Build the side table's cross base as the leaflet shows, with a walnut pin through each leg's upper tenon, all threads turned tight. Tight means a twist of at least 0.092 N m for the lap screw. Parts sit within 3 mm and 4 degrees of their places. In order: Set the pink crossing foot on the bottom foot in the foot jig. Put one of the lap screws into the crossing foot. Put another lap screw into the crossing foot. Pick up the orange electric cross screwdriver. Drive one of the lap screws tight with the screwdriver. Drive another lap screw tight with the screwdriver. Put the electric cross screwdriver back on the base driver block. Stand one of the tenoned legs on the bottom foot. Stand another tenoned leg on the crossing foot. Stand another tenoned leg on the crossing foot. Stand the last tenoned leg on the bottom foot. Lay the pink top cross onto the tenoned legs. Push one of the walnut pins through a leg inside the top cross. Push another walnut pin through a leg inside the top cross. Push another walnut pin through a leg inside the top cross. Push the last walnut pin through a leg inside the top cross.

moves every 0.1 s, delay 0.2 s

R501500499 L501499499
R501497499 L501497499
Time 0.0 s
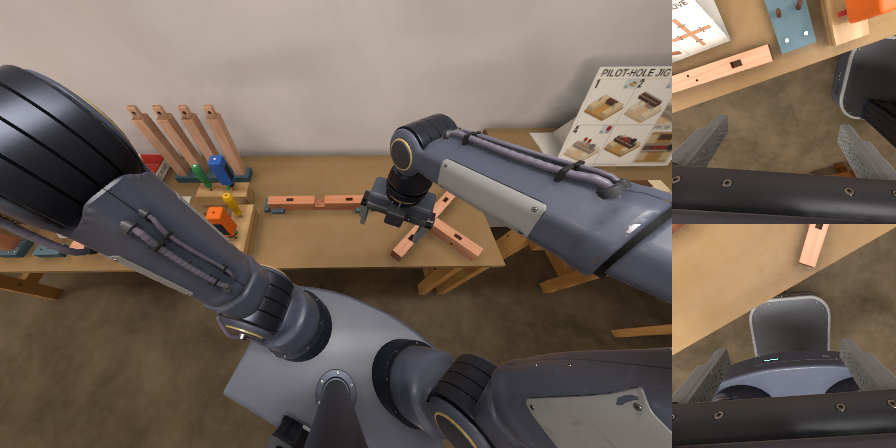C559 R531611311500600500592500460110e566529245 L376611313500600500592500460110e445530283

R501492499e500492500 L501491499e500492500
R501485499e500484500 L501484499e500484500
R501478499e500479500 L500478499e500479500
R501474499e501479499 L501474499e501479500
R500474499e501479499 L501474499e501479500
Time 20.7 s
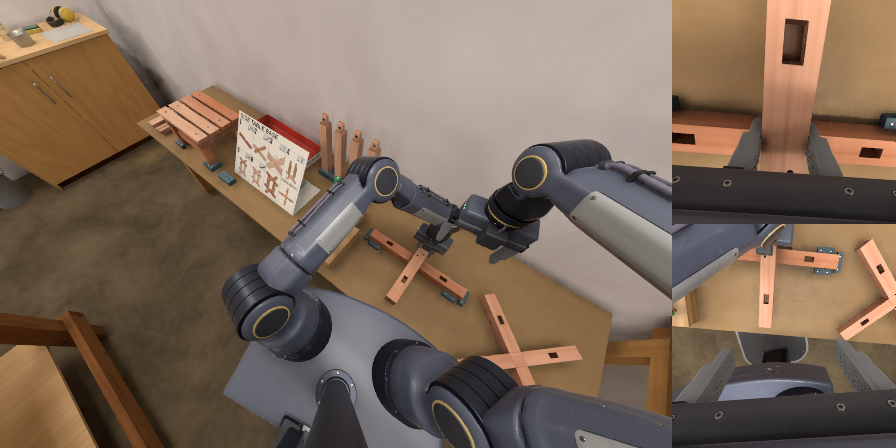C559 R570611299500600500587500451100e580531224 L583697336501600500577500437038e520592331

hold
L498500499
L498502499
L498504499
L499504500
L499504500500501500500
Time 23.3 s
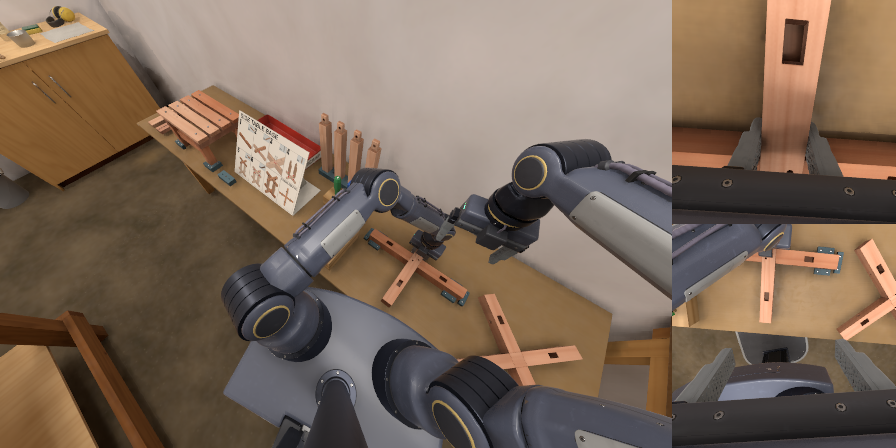C559 R570611299500600500587500451100e580531224 L583710336501600500577500436038e523600331

hold
L499501499500500500516
hold
hold
L499500500
hold
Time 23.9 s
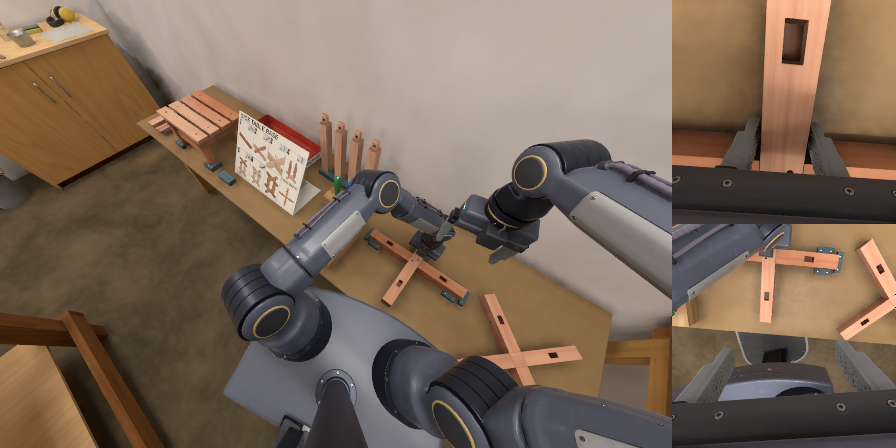C559 R570611300500600500587500451100e580531225 L583711336500600500577500436053e523601331

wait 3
L499489499e496495503
L498478500500500500470
L495469504
L490465508
L483461516
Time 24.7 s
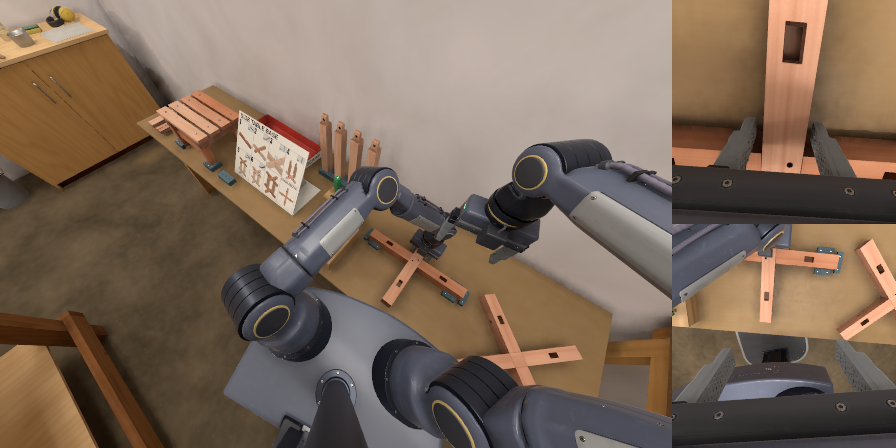C559 R570611299500600500587500451100e580531224 L582706336500600500577500436054e521598332

L476458522500501500500
L471457524
L469459523500502500500
L467460523e463474511
L465462523500502501500
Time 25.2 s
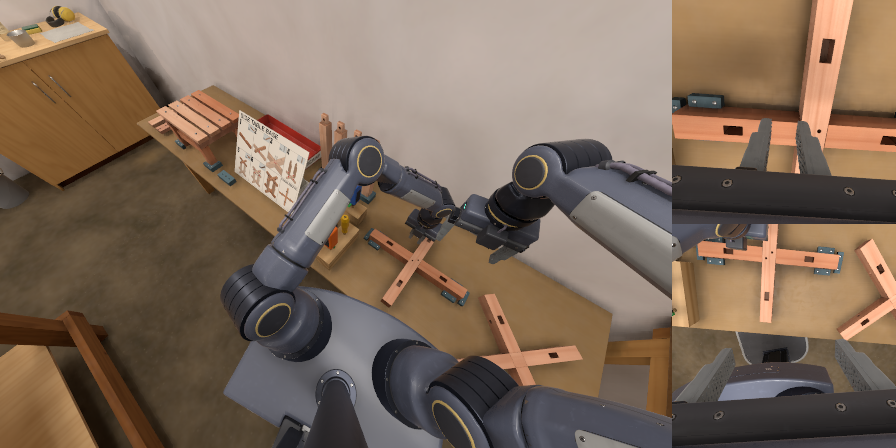C559 R570611299500600500587500451100e580531224 L573686345501600501576500435024e509581337

L462466521500503501500
L460466521500504500500
L458470519499505500500
L455473518500505501500
L452478515500505501500
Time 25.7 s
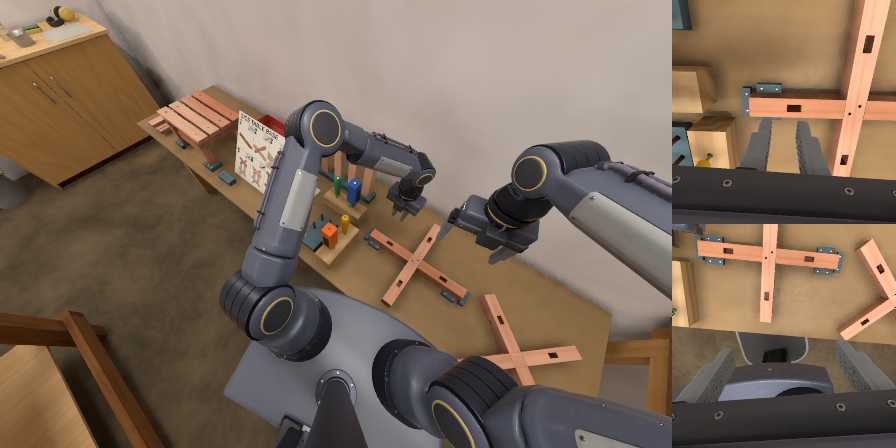C559 R570611299500600500587500451100e580531225 L554666357501600501573500431024e488567340

L450481514500506500500e457486496
L448485512500507500500e456488494
L446489510500508500500
L446493508500509501500
L446496506500509501500
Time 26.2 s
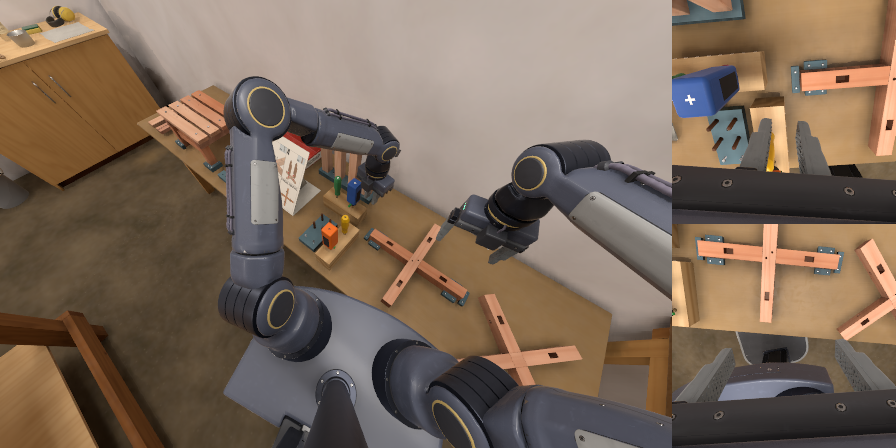C559 R570611299500600500587500451100e580531224 L528654366501600501565500424024e465558338

L445500504500510501500
L445504501500511500500
L445510498500512500500
L448514495500513500500e471500488
L453521491500515501500e474504492
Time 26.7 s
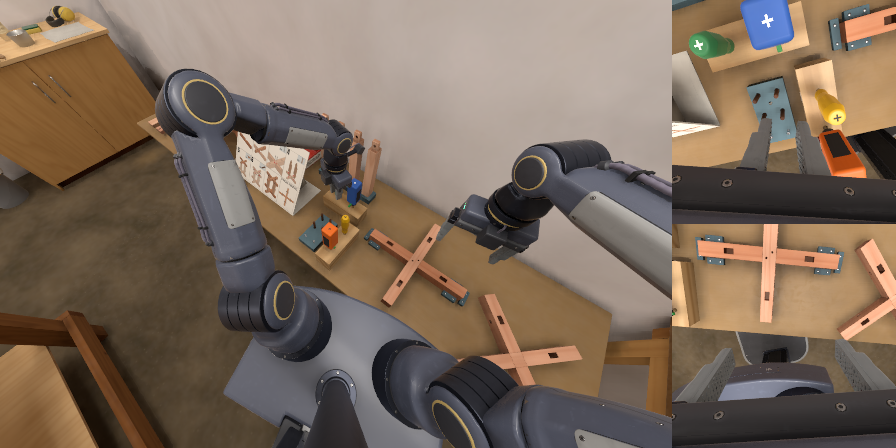C559 R570611300500600500587500451100e581531225 L498654370501600501549500413024e445552330

L459528486500517501500
L471536480500518501500
L484542476500518500500
L497544474500517500500
L506547473500516500500
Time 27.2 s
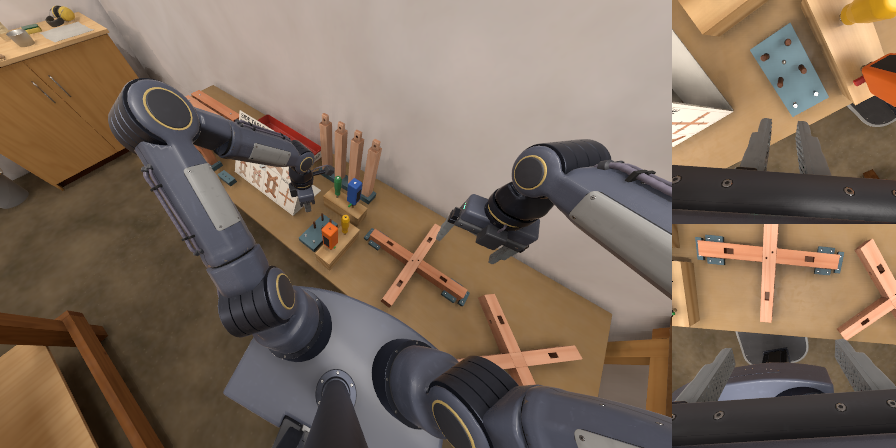C559 R570611300500600500587500451100e581531225 L475667364500600500521500402024e433554326

L512545476500514500500
L514542479500511500500e520527529
L509531487e516522521
L503519495e509514512
L500508499e504506505
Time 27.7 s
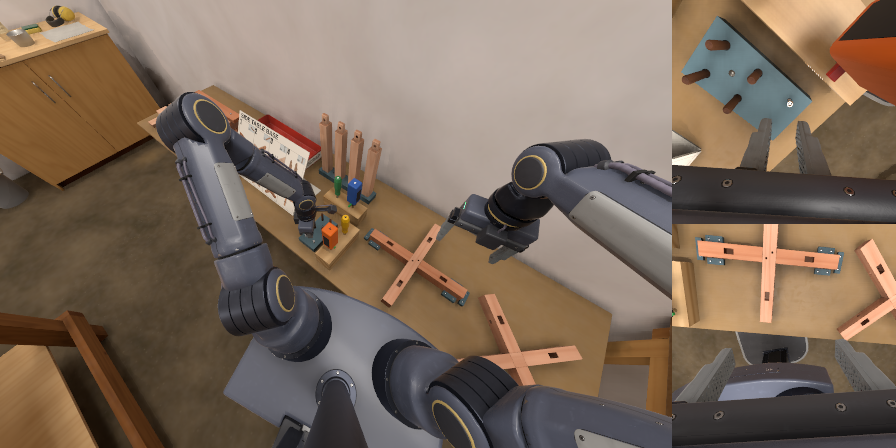C559 R570611300500600500587500451100e581531225 L477692351500600500493500400024e438567340

Le501502502
hold
hold
L500500499500501500500
hold
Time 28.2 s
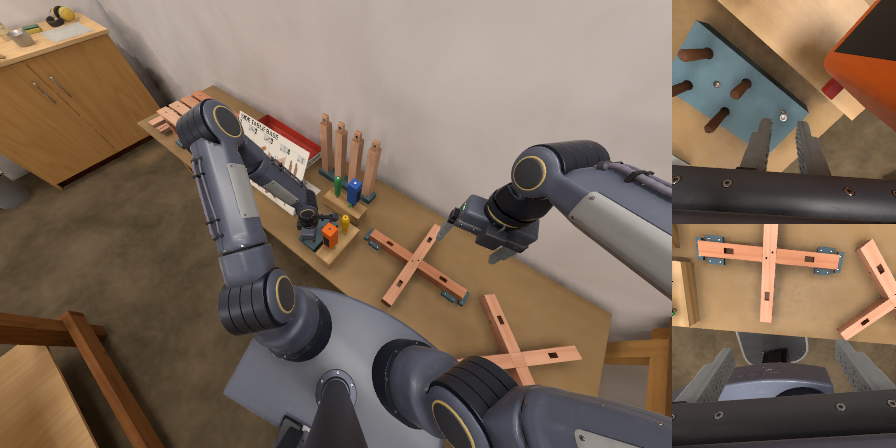C559 R570611300500600500587500451100e581531225 L478698350500600500493500400024e441571343

L500504499
L501511500500500501500
L501516500
L500517500
L500512499
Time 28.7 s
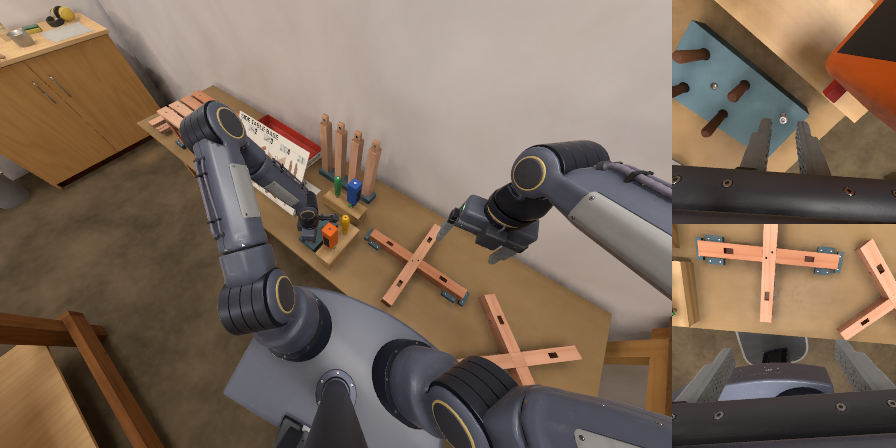C559 R570611300500600500587500451100e581531225 L479701350500600500492500400024e443574346

hold
L500500499
hold
L500499499501500500476
hold
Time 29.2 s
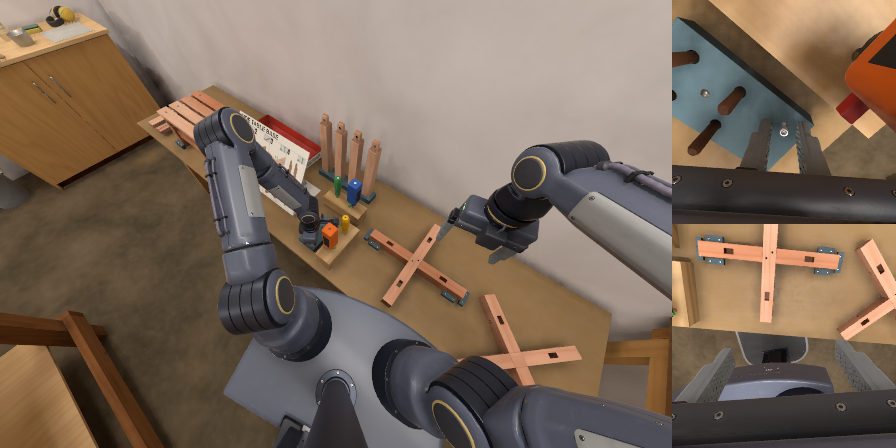C559 R570611300500600500587500451100e581531225 L479706350500600500492500400024e444577347

hold
hold
hold
hold
hold
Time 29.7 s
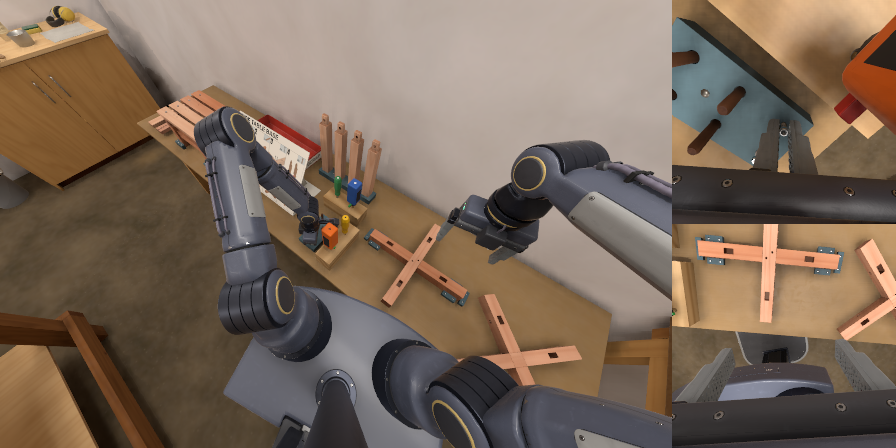C559 R570611300500600500587500451100e581531225 L479706350500600501492500400008e444577347

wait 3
L501500499
hold
hold
L500500499
hold
L500498499
L500490499
L500480500
L498470503500499500500e486479484
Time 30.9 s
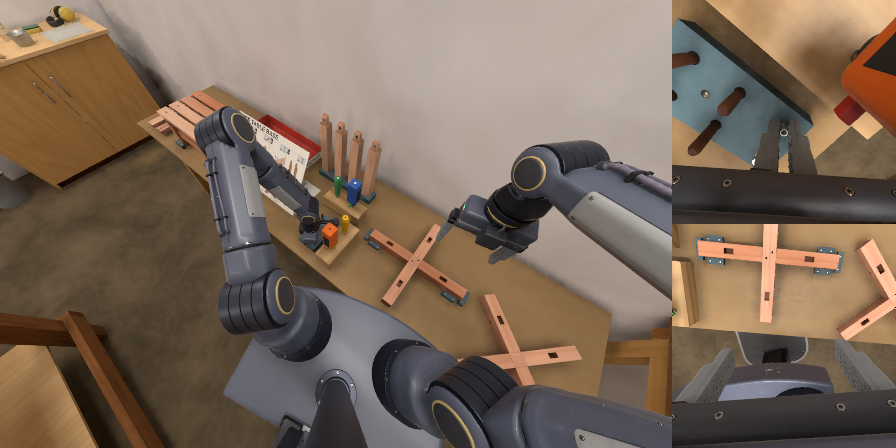C559 R570611300500600500587500451100e581531225 L479705350500600500492500400008e444575346

L497463508
L495458517499498500500
L496457524499498500500
L500456529500497500500
L506459530500497500500
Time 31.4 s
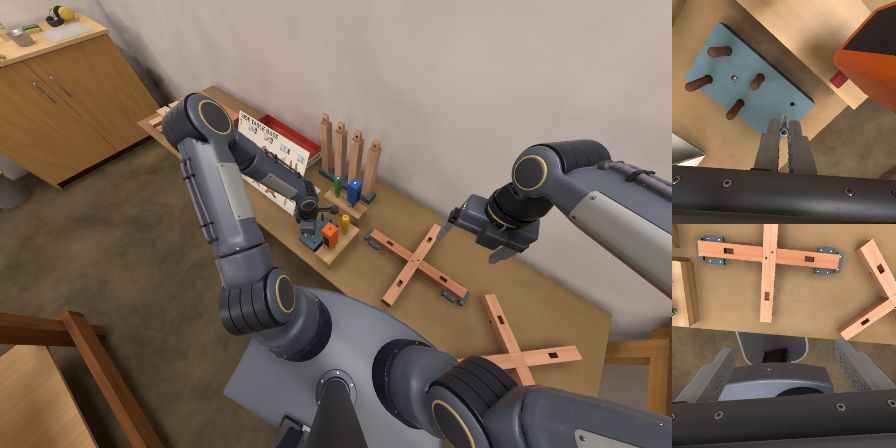C559 R570611300500600500587500451100e581531225 L477686356499600500494500400008e436562336

L517462528500497500500
L527468524500497500500
L539477517
L548487509500498500500e523508516
L553494502
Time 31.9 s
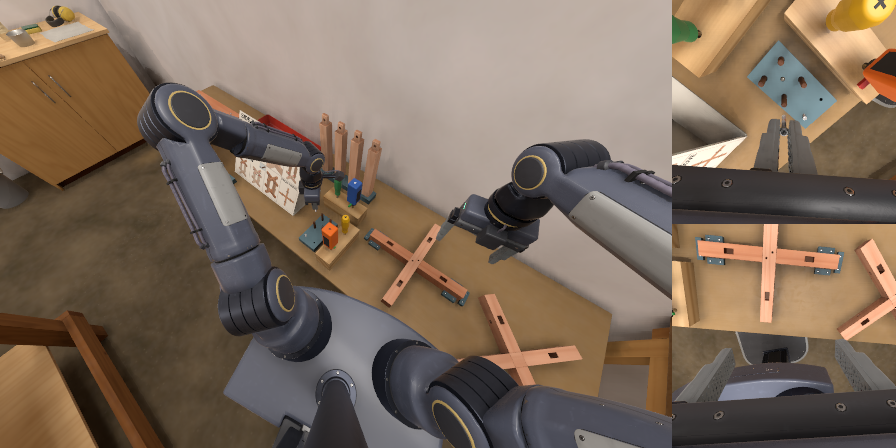C559 R570611300500600500587500451100e581531225 L484667370500600500499500400008e437558333

L554499497
L554502493
L553505490501499499500
L552508488
L550509487
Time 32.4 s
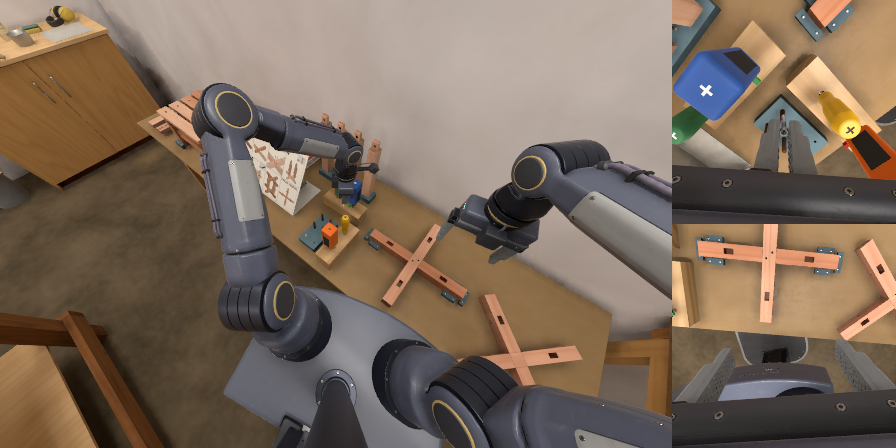C559 R570611299500600500587500451100e581531224 L511665371499600499501499400008e454563341

L551510485500499500500e540517508
L549511483e539517506
L549512480e541517503
L548513478
L545514476500499499500
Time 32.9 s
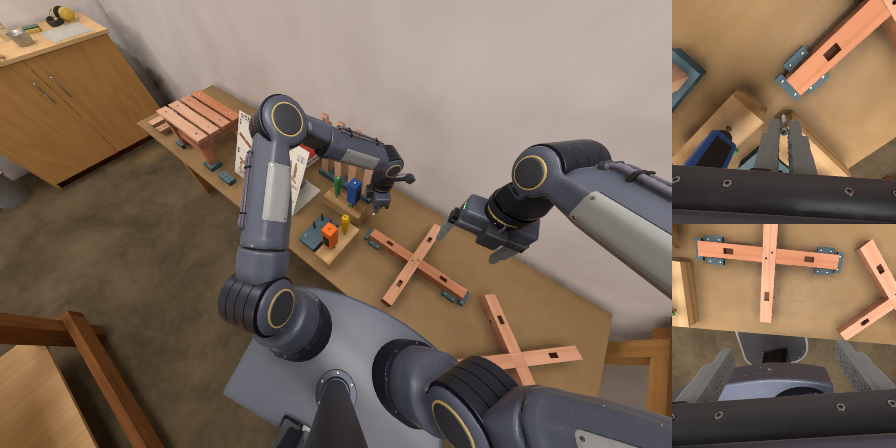C559 R570611299500600500587500451100e580531224 L539670363499600500503500400008e475571345

L544515474500498499500
L542517470
L538518468500498500500
L534518465500498499500
L532519462500498499500e533516486
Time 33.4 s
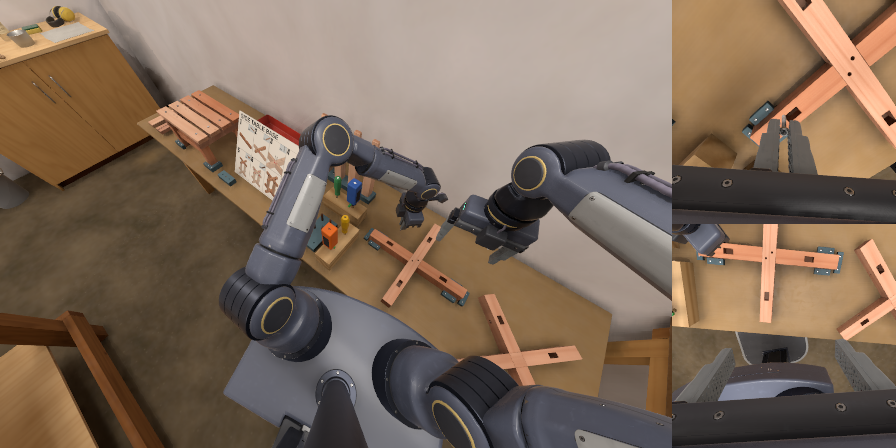C559 R570611299500600500587500451100e580531224 L564679350500600499505499400008e497579343

L525520463501497499500e530516486
L519521465
L510517479500499500500
L502512493
L499507499
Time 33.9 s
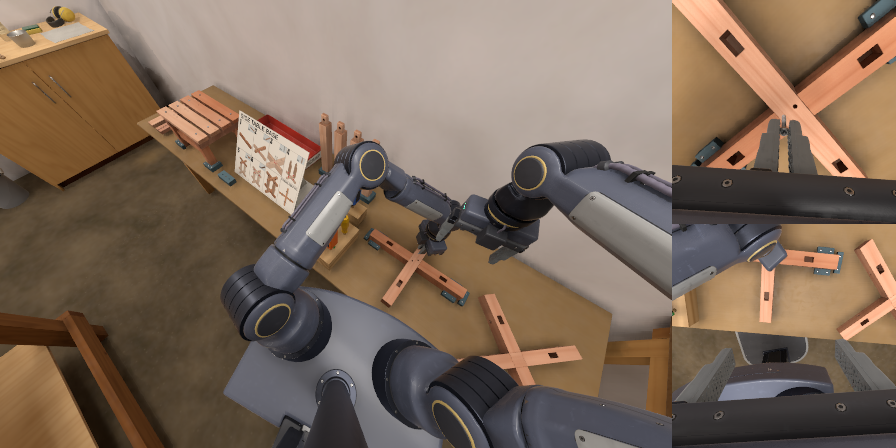C559 R570611299500600500587500451100e580531225 L579690331500600500509500400008e514587335

L499501501500500499500
L499499500
hold
hold
hold
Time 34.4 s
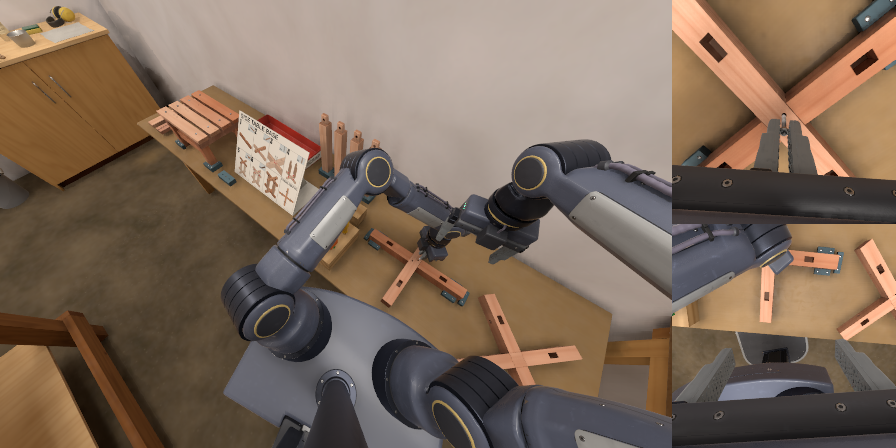C559 R570611300500600500587500451100e580531225 L580693329500600500510500400008e516589334

hold
L499499500
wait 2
L498500500
L497502499
L498504499
L498505499
L499505499
L499505499
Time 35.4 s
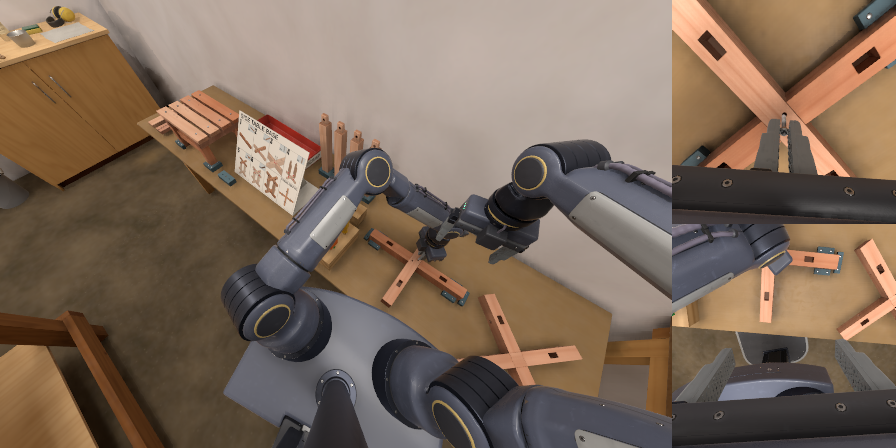C559 R570611299500600500587500451100e580531225 L580695329500600500510500400008e516590334

L499504499
L499504500
L499504500
L499505500
L499505499
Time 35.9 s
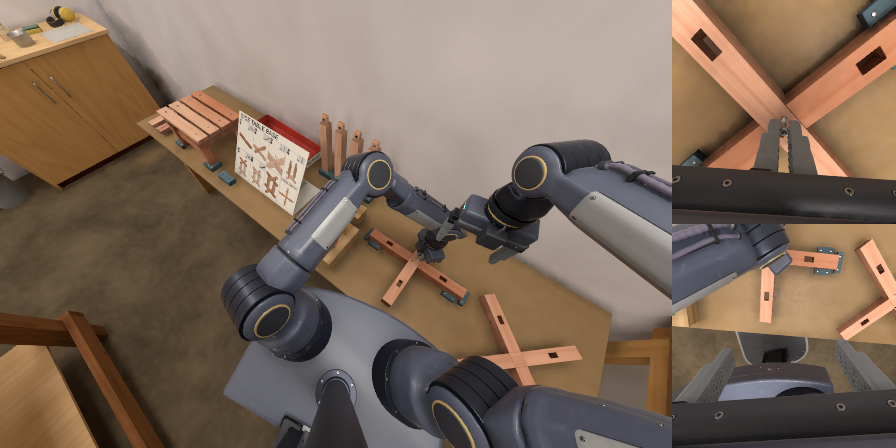C559 R570611299500600500587500451100e580531225 L580697329500600500509500400008e517591334

L499504499
L499504499
L499505500
L499504500
hold
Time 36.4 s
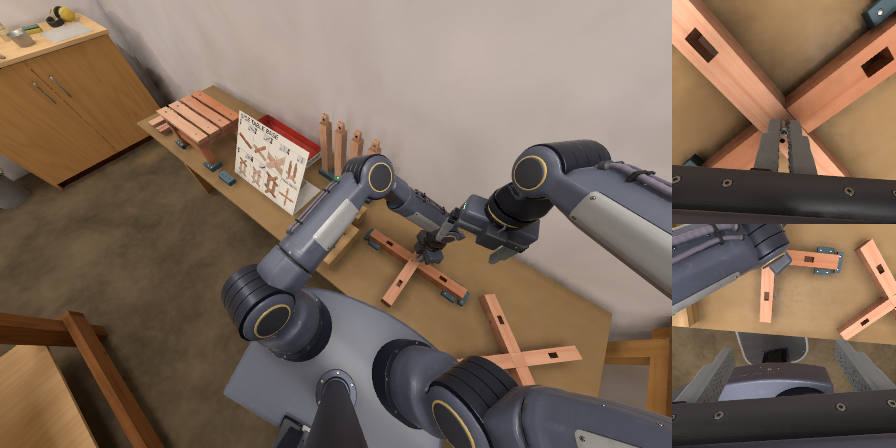C559 R570611299500600500587500451100e580531225 L580700329500600500510500400008e518593334

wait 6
L499499499500500500514
hold
hold
hold
hold
hold
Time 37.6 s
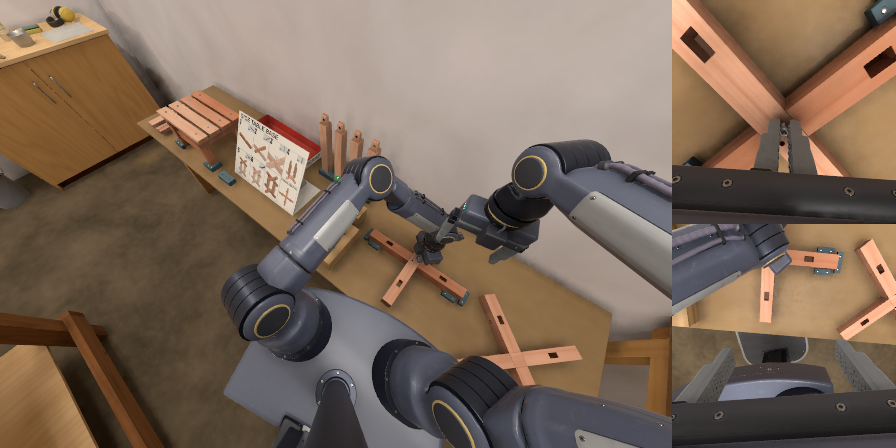C559 R570611299500600500587500451100e580531225 L580701329500600500509500400018e518594334

hold
hold
L499491500
L497483501500500500503
L486480508
L474481516
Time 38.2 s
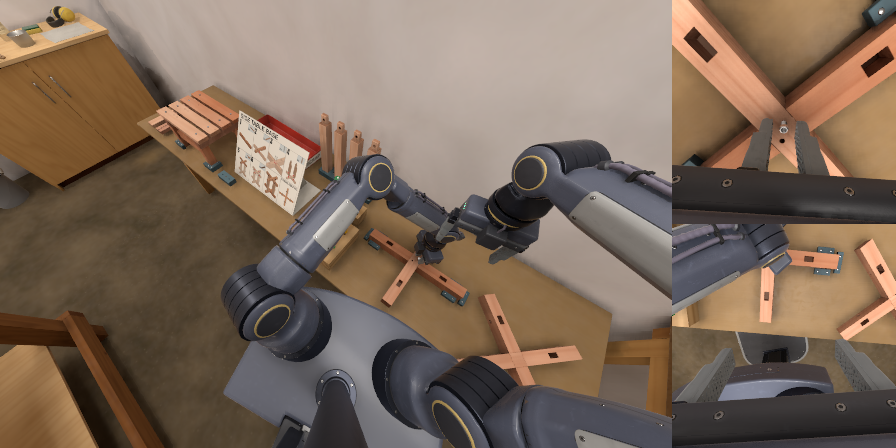C559 R570611299500600500587500451100e580531225 L580699329500600500510500400022e518593334

L465482523
L459483526
L456482527
L456481527e458482514
L458479526e458483511
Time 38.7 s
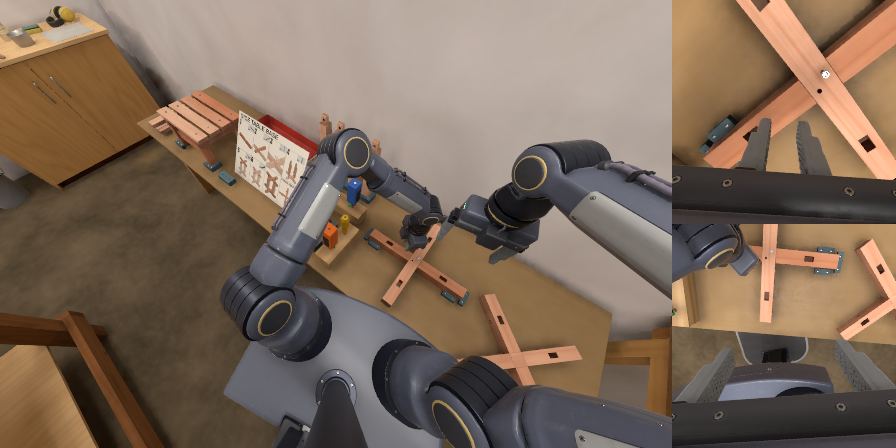C559 R570611299500600500587500451100e580531225 L564689340500600500509500400025e505582340

L458477525e458482507
L460474522
L461472521
L460470521
L461470518
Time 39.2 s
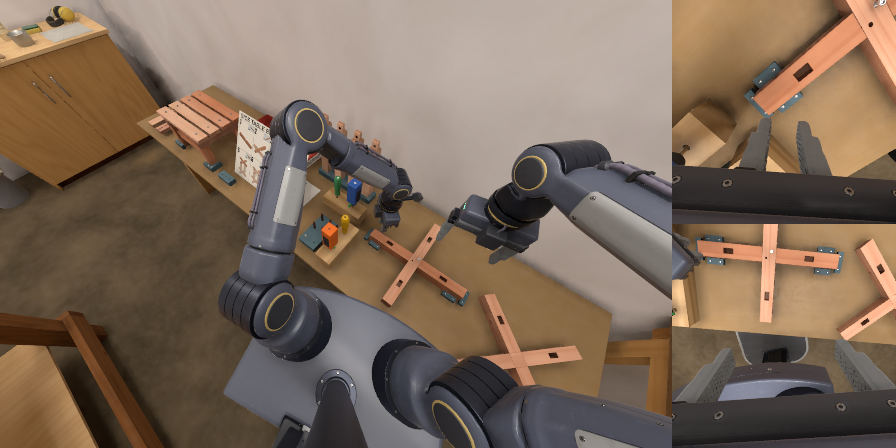C559 R570611299500600500587500451100e580531224 L541677354500600500509500400025e482571344

L460470516
L458471513
L455478509500500500500
L450484507e461486484
L449497502e464491486
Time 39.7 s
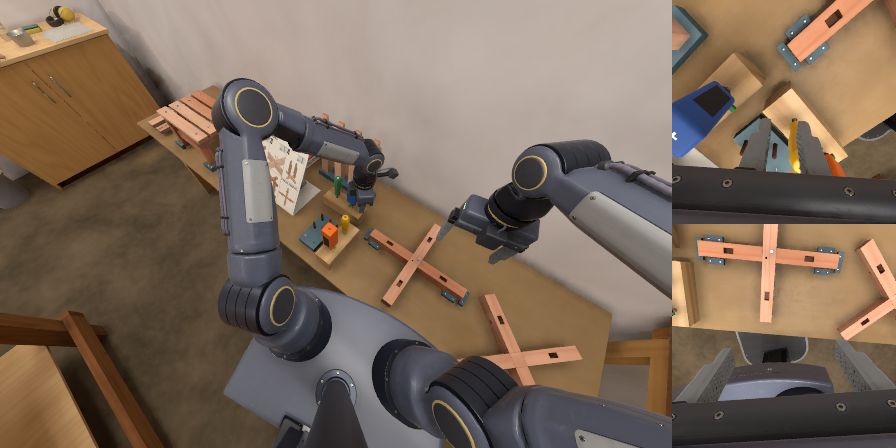C559 R570611299500600500587500451100e580531224 L520661363500600500509500400025e461560339

L450508498e470494488
L452518495e475498491
L455525493
L458530491
L460534490
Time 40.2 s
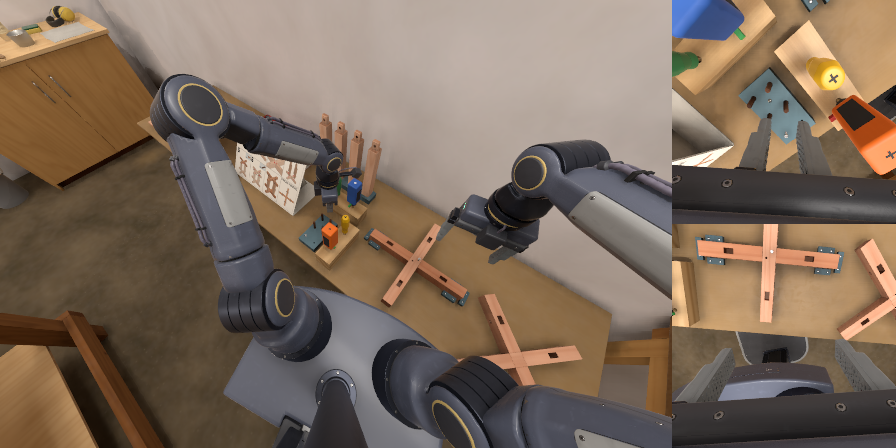C559 R570611300500600500587500451100e581531225 L493664363500600500509500400025e443555332

L466537490
L468541490
L474542492
L480543493e498526518
L490533496
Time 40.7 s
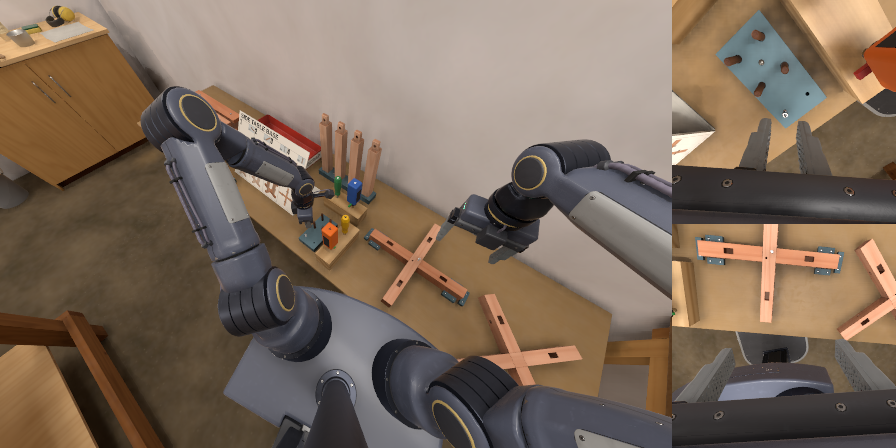C559 R570611300500600500587500451100e581531225 L473685359500600499509499400025e436561334

L496521498
L500509499
L500502499
hold
hold
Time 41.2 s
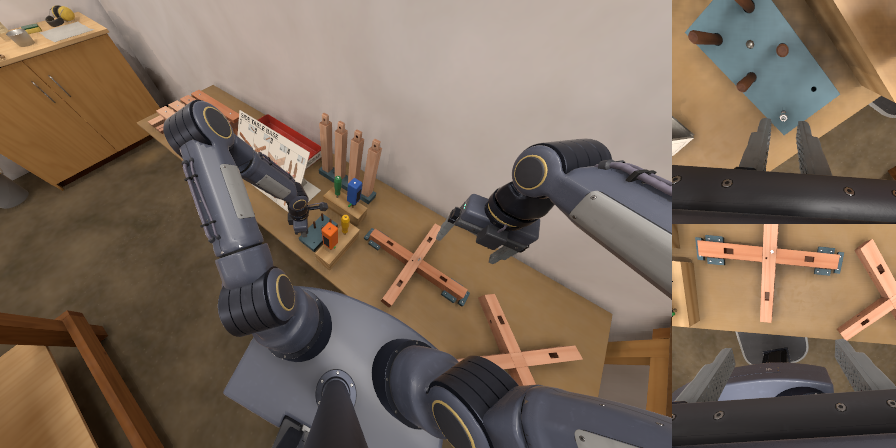C559 R570610300500600500587500451100e581531224 L469698357500600500510500400025e436570341

hold
hold
L501499498
hold
L501500499
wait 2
L500506500
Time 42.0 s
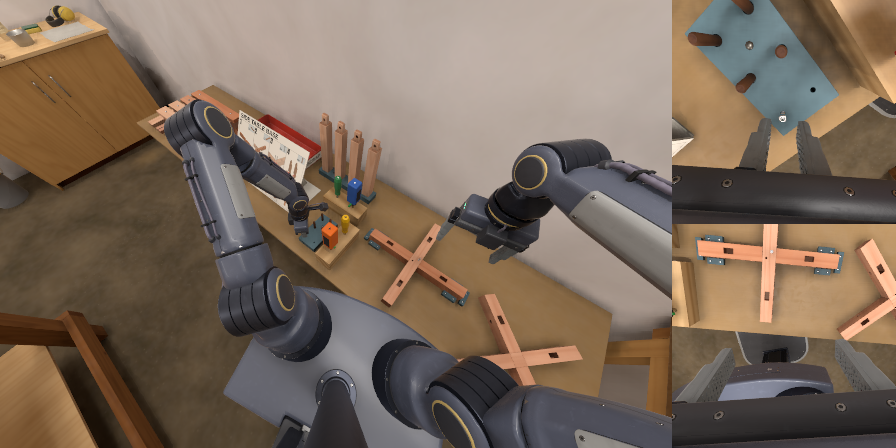C559 R570610300500600500587500451100e581531225 L470698357500600500509500400025e437570341

L500513500501500500500
L500516500
L500513500
L499508499
hold
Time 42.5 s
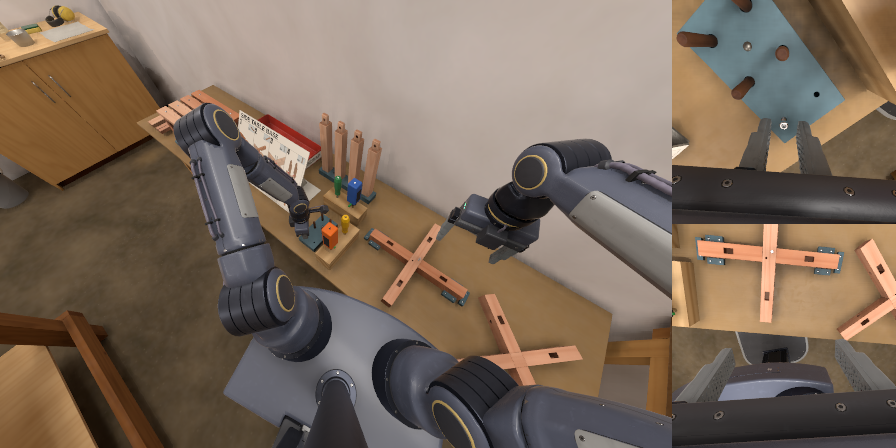C559 R570610300500600500587500451100e581531225 L470703357500600500509500400025e439573344

hold
L500499499500500500475
hold
hold
hold
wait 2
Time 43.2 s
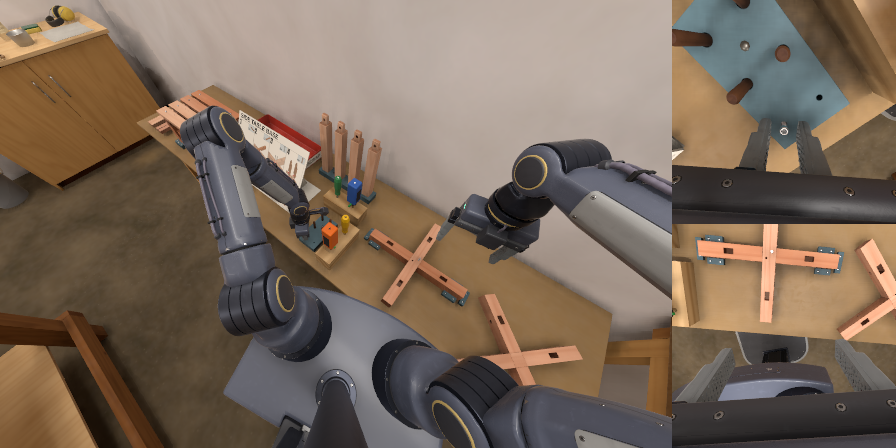C559 R570610300500600500587500451100e581531224 L470705357500600500510500400025e440575345

hold
hold
L500490499
L501479500
L504469500
L508462501
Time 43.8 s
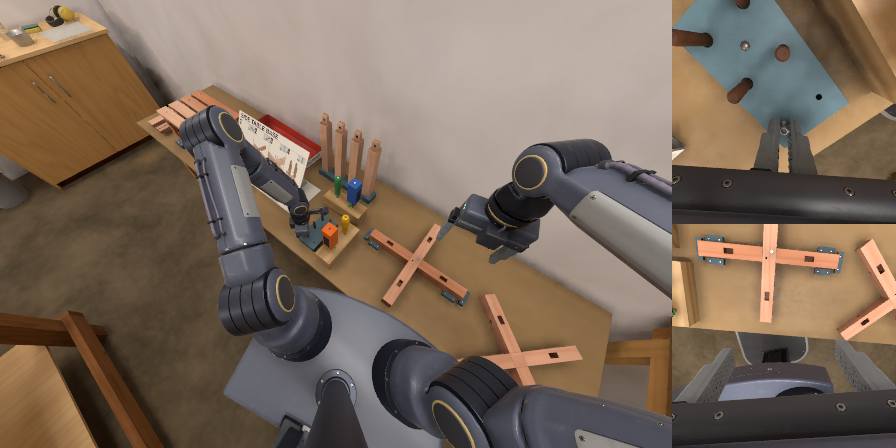C559 R570610299500600500587500451100e581531224 L470703357500600500509500400008e439574344

L517459504
L526457507
L531458509e505484490
L533460510e507488493
L535463511e511491497
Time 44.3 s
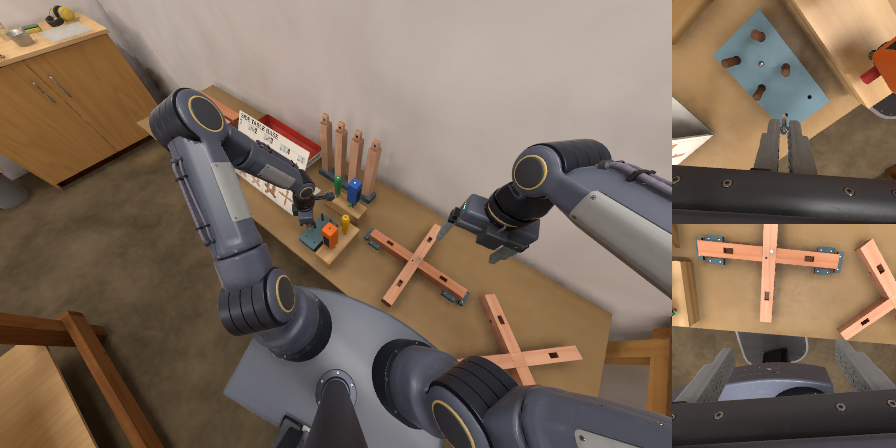C559 R570611300500600500587500451100e581531225 L479681360500600501509501400008e438559334

L538465512
L540471514
L544477514
L546490509
L547502503
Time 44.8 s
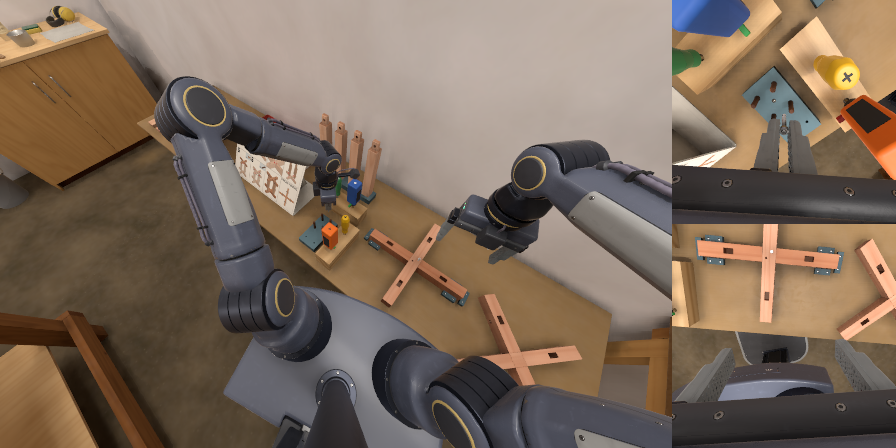C559 R570611300500600500587500451100e581531225 L497664366500600500509500400008e444557334

L546512493
L545518485
L544520479e536516511
L544519475500500500500e537516509
L541517474e537514505
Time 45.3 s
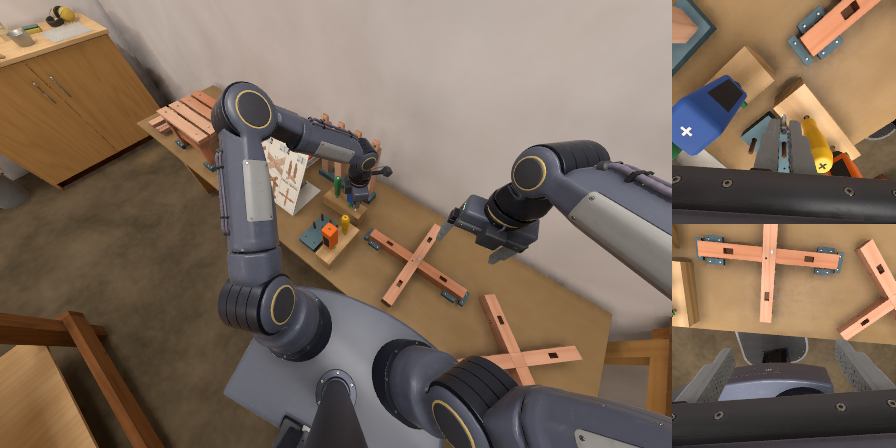C559 R570611299500600500587500451100e581531224 L524668365500600500510500400008e466565343

L540517472
L539517471
L539517471
L539517470
L540517469
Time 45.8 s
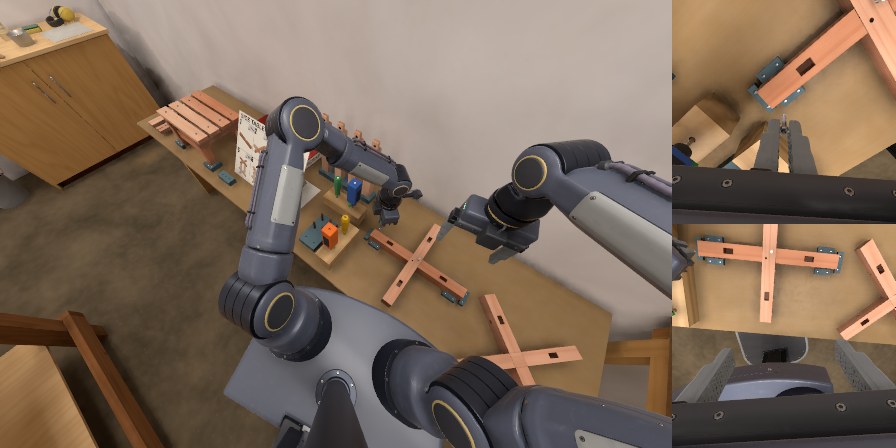C559 R570611299500600500587500451100e580531224 L544677351499600500510500400008e483570343

L540517469e539519491
L538516470e536520490
L535517471
L530517474
L517514485
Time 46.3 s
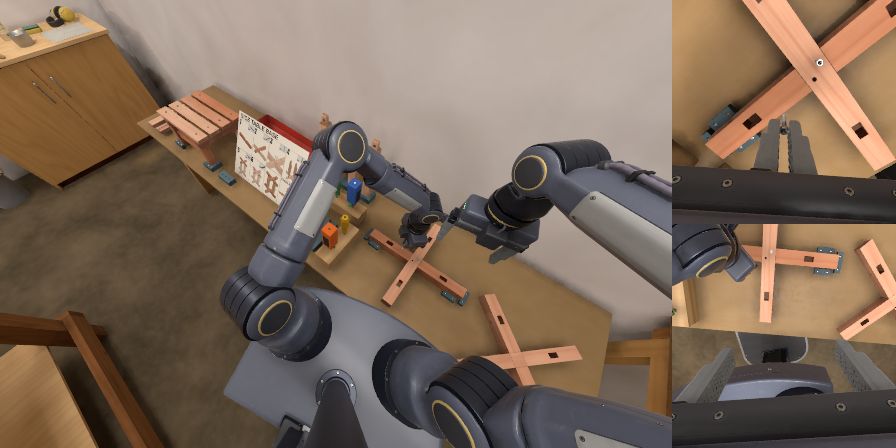C559 R570611299500600500587500451100e580531224 L566686335499600500510500400008e504579339

L505511495
L499506500
hold
L499499499500501500500
hold
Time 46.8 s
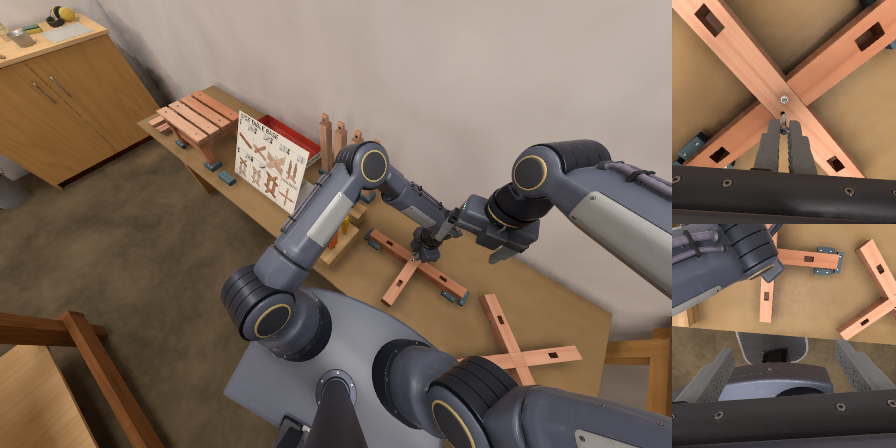C559 R570611299500600500587500451100e580531225 L574693328500600500510500400008e514586335

hold
hold
hold
L498500500
hold
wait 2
